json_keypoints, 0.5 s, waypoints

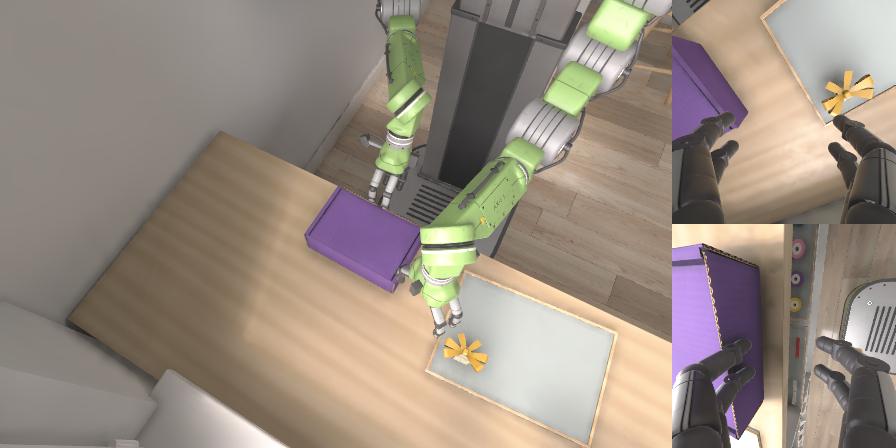R 352 -97 41, 37 2 -93, -93 -2 -37, 72, tips 19 -44 147, 18 44 147, -18 44 147, -18 -44 147. L 581 103 134, 6 0 -100, 53 85 3, 110, tips 18 63 147, 18 -63 147, -18 -63 146, -18 63 147. Base. Camera 878 127 1055, -35 -26 -90, -48 87 -6
{"right": {"points": [307.3, -98.5, 152.7, 394.6, -95.6, 58.5, 309.4, -97.5, 24.2], "thumb": [18.6, -43.8, 147.0], "index": [18.4, 44.1, 146.9], "middle": [-18.4, 43.8, 147.0], "ring": [-18.4, -43.5, 146.6]}, "left": {"points": [574.6, 102.1, 253.5, 615.4, 157.7, 135.9, 547.2, 47.7, 131.6], "thumb": [18.3, 62.6, 146.8], "index": [18.4, -62.9, 146.8], "middle": [-18.4, -62.7, 146.3], "ring": [-18.4, 63.0, 147.1]}, "base": [0.0, 0.0, 0.000]}

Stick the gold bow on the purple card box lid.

{"right": {"points": [306.0, -160.9, 233.8, 388.3, -156.0, 135.2, 301.4, -157.5, 105.4], "thumb": [18.5, -44.2, 147.0], "index": [18.4, 44.1, 147.0], "middle": [-18.4, 43.6, 147.0], "ring": [-18.4, -44.5, 146.5]}, "left": {"points": [620.5, 200.2, 250.3, 623.7, 264.7, 130.3, 618.7, 135.6, 130.3], "thumb": [18.3, 63.3, 146.7], "index": [18.4, -62.7, 147.0], "middle": [-18.4, -63.2, 146.5], "ring": [-18.4, 63.3, 147.0]}, "base": [0.1, 0.1, 0.000]}
